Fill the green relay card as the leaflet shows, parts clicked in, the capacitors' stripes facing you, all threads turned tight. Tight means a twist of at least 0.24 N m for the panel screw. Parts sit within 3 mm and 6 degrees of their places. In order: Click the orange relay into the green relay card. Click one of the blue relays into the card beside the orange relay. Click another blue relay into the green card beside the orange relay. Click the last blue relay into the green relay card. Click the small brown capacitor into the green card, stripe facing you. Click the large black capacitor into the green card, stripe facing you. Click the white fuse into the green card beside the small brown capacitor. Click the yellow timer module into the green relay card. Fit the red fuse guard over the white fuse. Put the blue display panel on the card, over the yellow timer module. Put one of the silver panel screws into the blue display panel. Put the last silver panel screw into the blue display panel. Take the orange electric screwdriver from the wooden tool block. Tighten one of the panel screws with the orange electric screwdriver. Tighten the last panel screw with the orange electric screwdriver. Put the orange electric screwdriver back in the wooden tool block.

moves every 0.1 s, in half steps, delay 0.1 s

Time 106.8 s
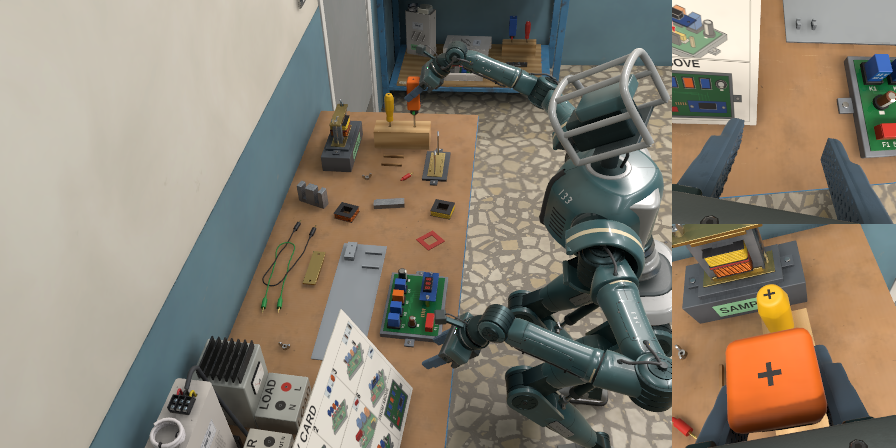C542 R529792724430571513518499598042e632781692 L523807477442577528544500590060e620772426

R501396481
R497416455500496500500
R497436426500492500500
R495462404500488500500
R495486395500488500500
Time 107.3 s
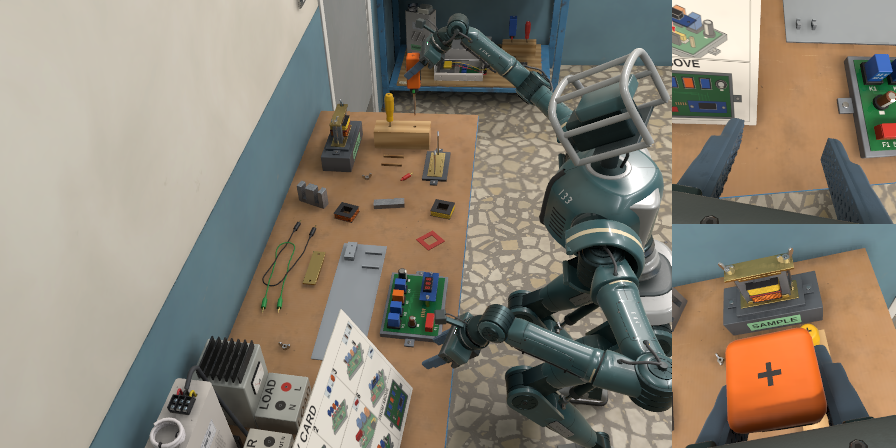C542 R528768715430571511514499599042e623776691 L523807477442577528544500590060e620772426

R495500390500488500500
R496500392500488500500
R496500392498488501500
R496502392498488501500
R496502392500486500500
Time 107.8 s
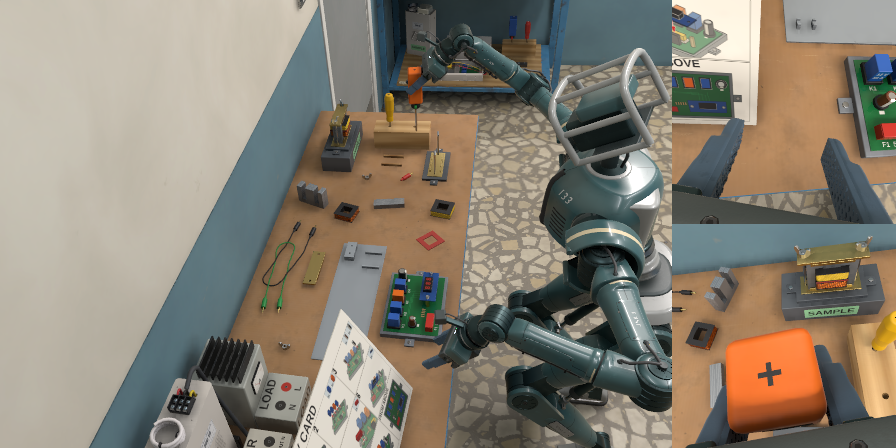C542 R527766686429571503504499600042e622777691 L523807477442577529544500590060e620772426

R496500392500486500500e475498493
R495498390500488500500
R496498392500488500500
R495500395500488500500
R495500395500488500500
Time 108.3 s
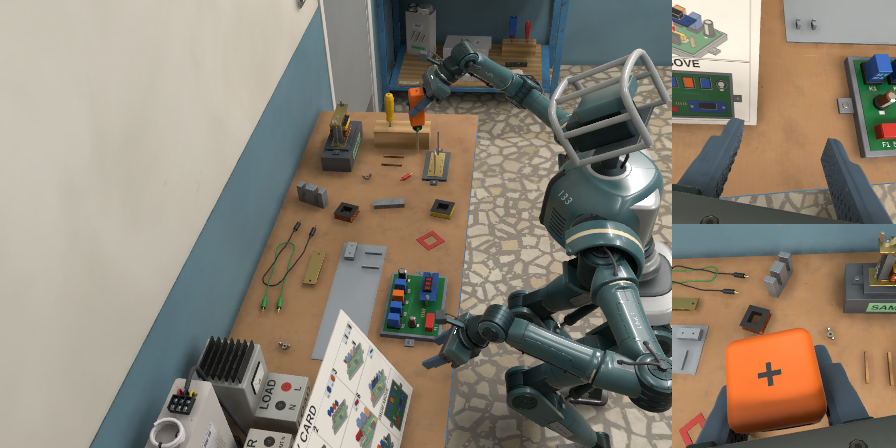C542 R526766656429570495492499600042e614777688 L523807477442577529544500590060e620773426

R496500392500488500500
R496500392500488500500
R496498392498488501500
R497498394498488501500
R497500394500488500500
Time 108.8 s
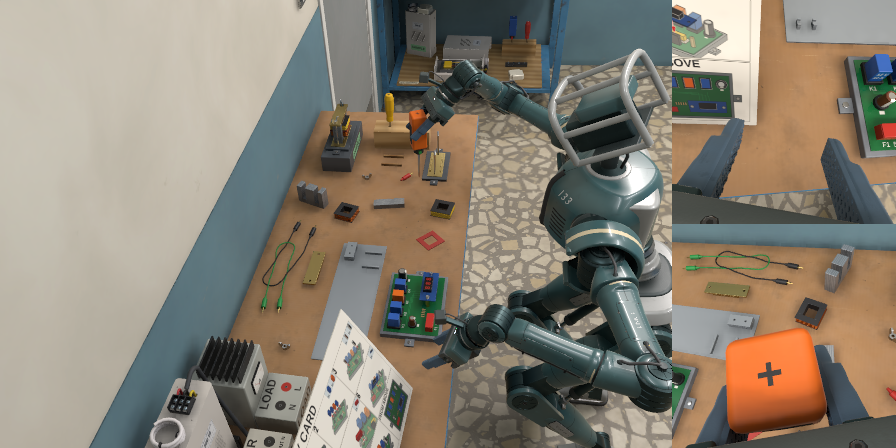C542 R524767627430570487481499598042e599776680 L523807477442577528544500590060e620773426

R496500392500488500500
R496498392500488500500
R496498392500488500500
R497500394500488500500
R497500391498488501500
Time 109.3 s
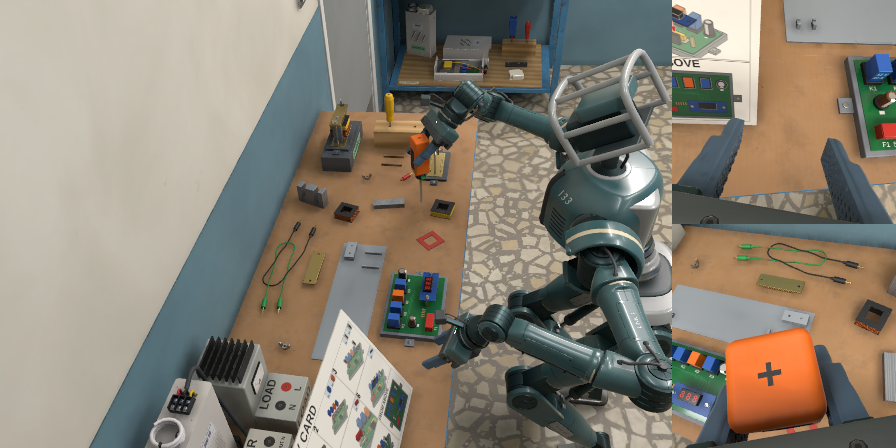C542 R523767598432570480471499596042e583772666 L523807477442577528544500590060e620773426

R497498391498486501500
R497498394500488500500
R497498394500488500500
R496498392498488501500
R496498392498488501500
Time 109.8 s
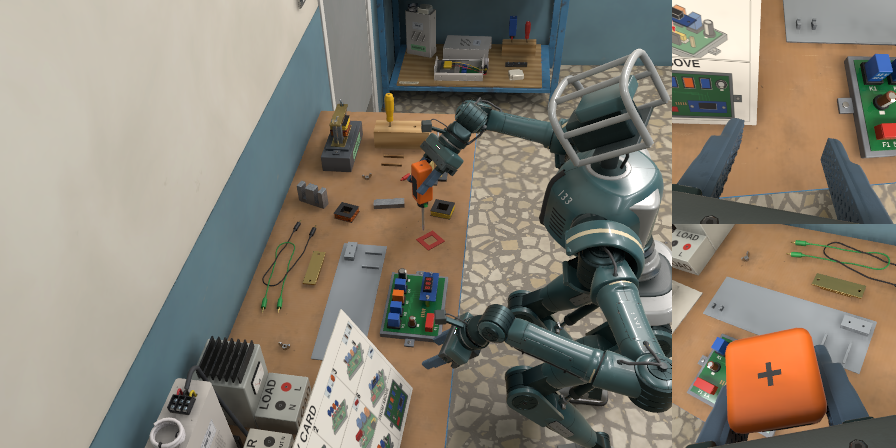C542 R522767569434570472460499592042e571768647 L523807477442577528544500590060e620773426

R498498393501488502500
R498502393501488502500
R497510398498488501500
R496534417498490501500
R496558437500492500500 L500500500
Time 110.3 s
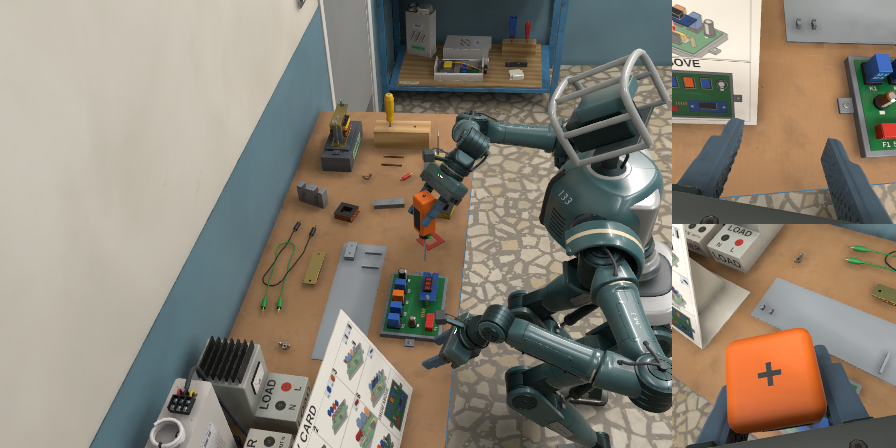C542 R522768540437570465450499587042e566764626 L523807477442577528544500590060e620773426

R499560466
R500550488
R501528502
hold
hold
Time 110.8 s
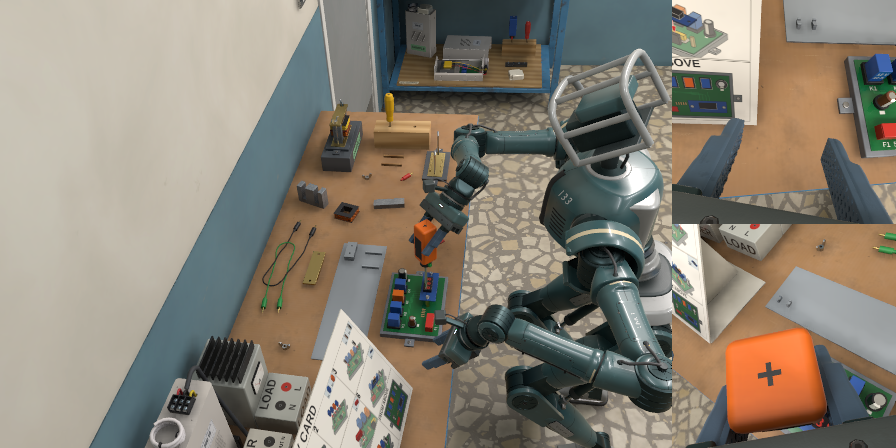C542 R521781531439570463447499585042e565771622 L523807477442577529544500590060e620773426

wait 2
E502500
R502498499 E511500
E523500
E527500
hold
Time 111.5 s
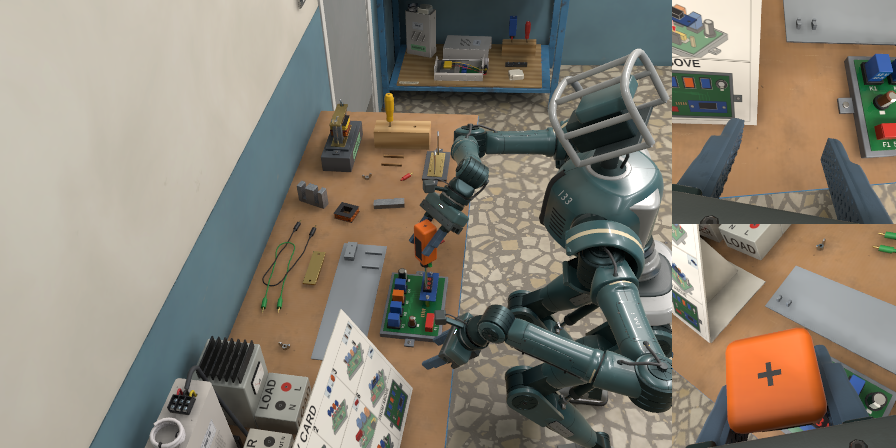C542 R521781531439570463447499585042e565771622 L523807477442577529544500590060e620773426

hold
hold
hold
hold
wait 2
R502510499
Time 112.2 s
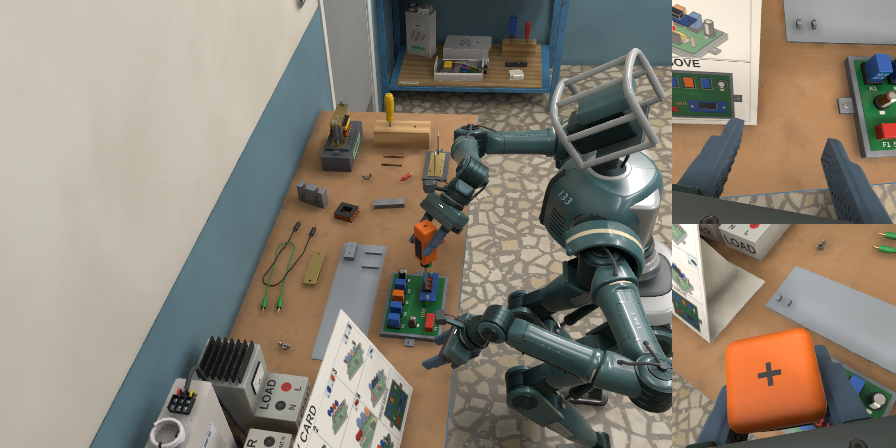C542 R521781531439570463447499585042e564771621 L523807477442577529544500590060e620773426

R501520497
R503526497502500499500
R503524497
R503520497
R499518498
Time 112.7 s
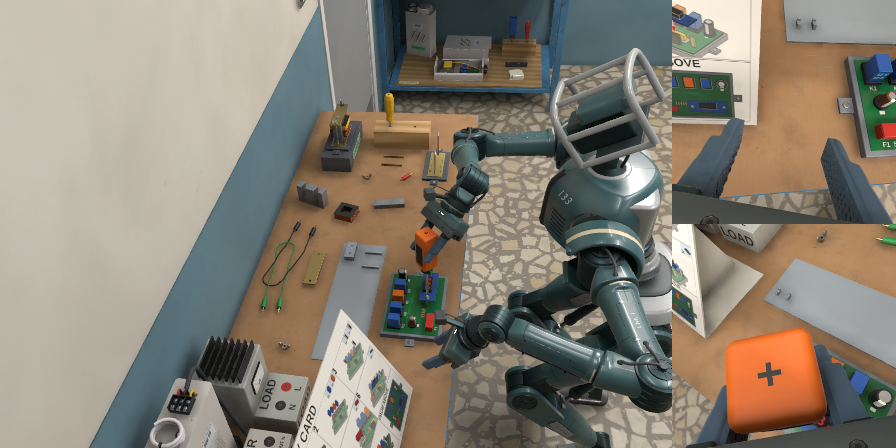C542 R522787531439570463447499585042e564773621 L523807477442577529544500590060e620773426

R500516500
R497518499
hold
R495520498
hold
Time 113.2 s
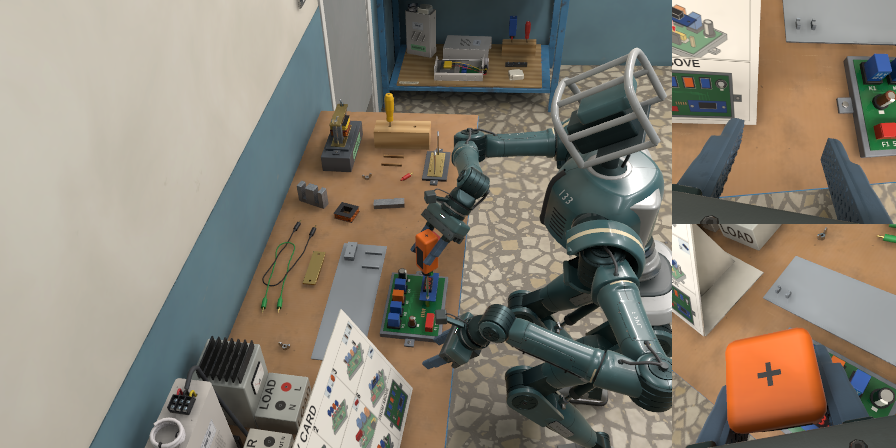C542 R522788531439570463447498585042e564774622 L523807477442576529544500590060e620772426

hold
hold
hold
R495520498
hold
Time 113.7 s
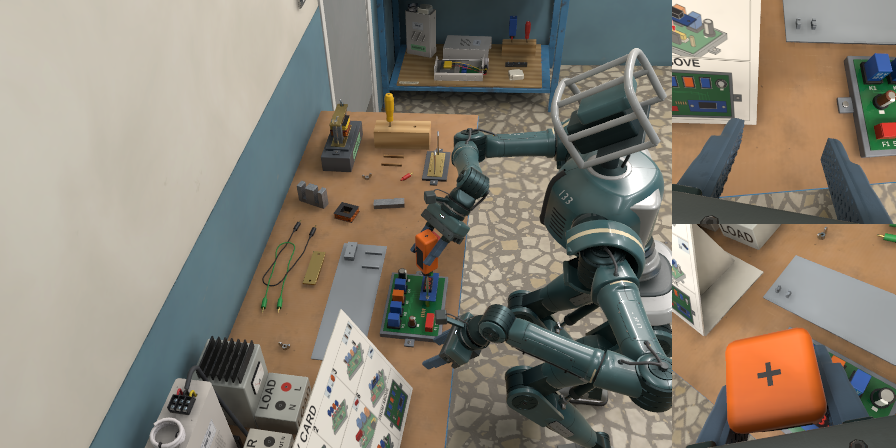C542 R522788530439570463447498585042e564775621 L523807477442576529544500590060e620773426

hold
hold
hold
R495520498
hold
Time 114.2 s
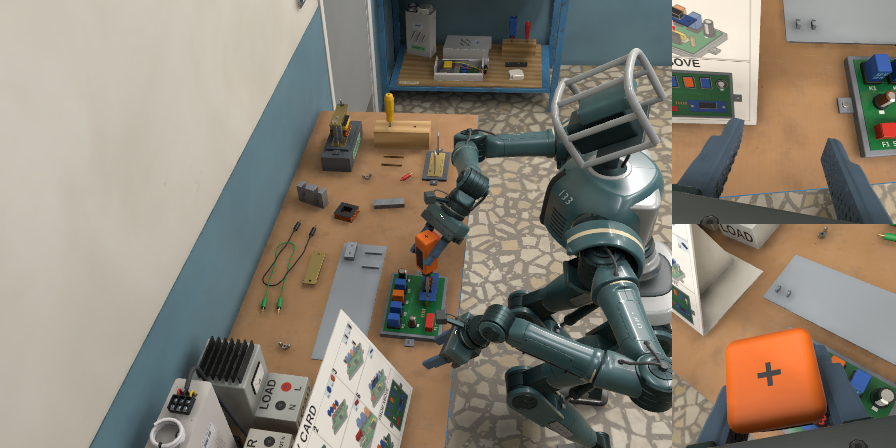C542 R522789530439570463447498585042e564775621 L523807477442576529544500590060e620773426

hold
hold
hold
hold
hold
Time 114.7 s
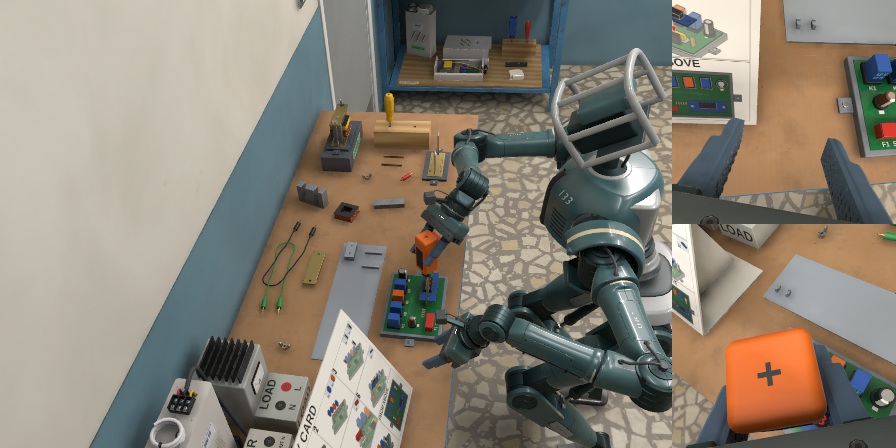C542 R522789530439570463447498585042e564775621 L523807477442576529544500590060e620773426

R495518498
hold
hold
hold
hold
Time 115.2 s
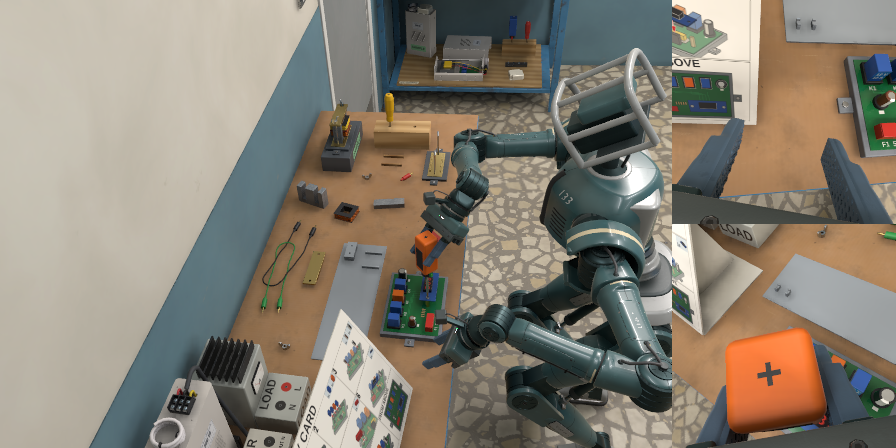C542 R522789530439571464447498585042e564775621 L523807477442576529544500590060e620773426

hold
hold
hold
hold
hold
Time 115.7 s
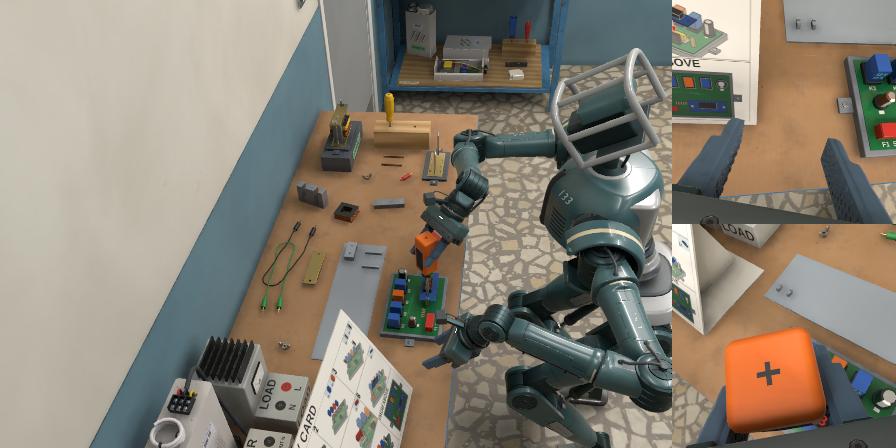C542 R522789530439570463446499584042e564775621 L523807477442576529544500590060e620773426

hold
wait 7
R497510503
R499504503500504500500
R501502502500496500500
R501498502500488500500
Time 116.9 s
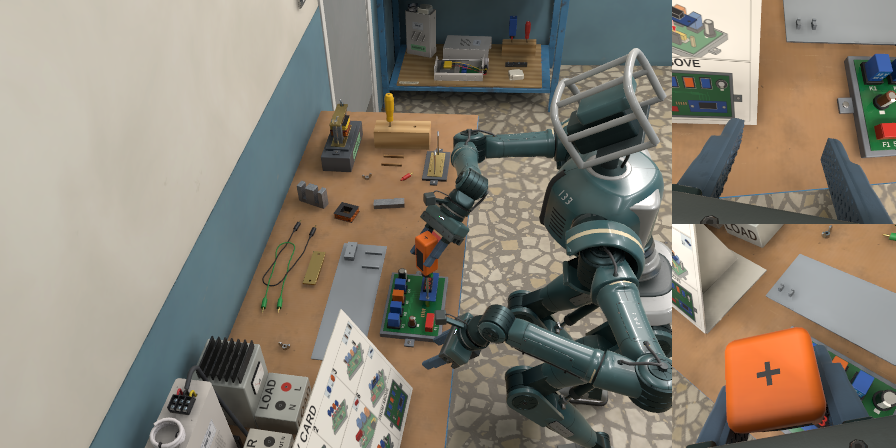C542 R522789530440570462445499584042e564775622 L523807477442577529544500590060e620773426

R501496502
R501490502502496499500
R502472504
R505458511
R508460538501504502500
